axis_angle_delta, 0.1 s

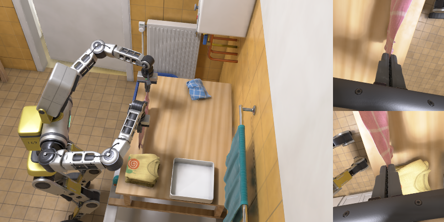R 461 -3 1016, 1 5 -100, 98 -17 0, 2. L 514 286 1016, 0 -5 -100, -98 18 -1, 2. Base. Camera 472 -1044 2484, 8 62 -78, 100 -7 4

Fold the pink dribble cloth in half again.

right position: -2.1 0.4 0.5; rotation: 0.01 1.00 0.00 0.5; gripper: 0.2
left position: -2.3 0.5 0.5; rotation: 0.01 1.00 0.00 0.5; gripper: 0.2
base: 0.0 0.0 0.0
